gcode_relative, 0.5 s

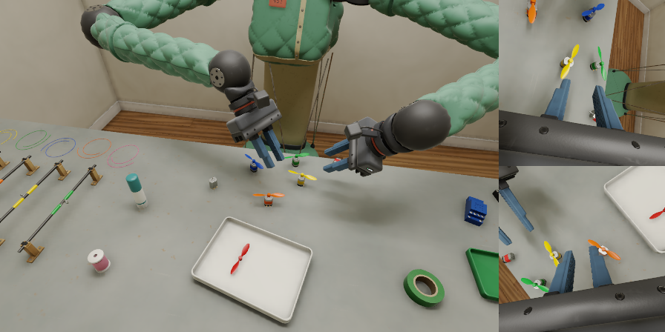R 830 86 111, 29 55 -78, 85 -52 -5, 22. L 773 211 88, -25 -61 -75, -93 -6 36, 34. Camera 1293 150 524, -71 -19 -68, -26 97 0

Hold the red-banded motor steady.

T1 G91 G1 X93.3 Y-51.0 Z10.1 A-4.7 B-1.2 C-29.5 S19.0
T2 G91 G1 X-30.0 Y10.3 Z1.2 A29.9 B13.5 C18.0 S33.6
